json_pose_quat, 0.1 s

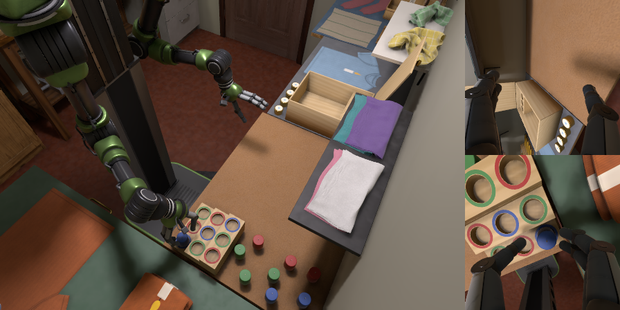R 403 -307 910, 20 -7 -98, -35 -94 0, 52, tips 0 -35 145, 12 34 146, -12 34 146. L 375 213 1001, 84 0 -54, -54 0 -84, 126, tips 0 75 145, 12 -75 147, -12 -74 147. Base. Camera 757 -571 1909, -31 50 -81, 86 51 -1
{"right": {"position": [0.403, -0.307, 0.910], "rotation": [0.018, 0.978, -0.177, 0.104], "gripper": 0.052, "thumb": [0.000, -0.035, 0.145], "index": [0.012, 0.034, 0.146], "middle": [-0.012, 0.034, 0.146]}, "left": {"position": [0.375, 0.213, 1.001], "rotation": [0.338, -0.623, 0.620, -0.337], "gripper": 0.126, "thumb": [0.000, 0.075, 0.145], "index": [0.012, -0.075, 0.147], "middle": [-0.012, -0.074, 0.147]}, "base": [0.000, 0.000, 0.000]}

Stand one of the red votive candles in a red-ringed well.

{"right": {"position": [0.437, -0.288, 0.934], "rotation": [0.020, 0.975, -0.195, 0.104], "gripper": 0.053, "index": [0.012, 0.035, 0.146]}, "left": {"thumb": [0.000, 0.076, 0.145], "index": [0.012, -0.074, 0.147], "middle": [-0.012, -0.074, 0.146]}}
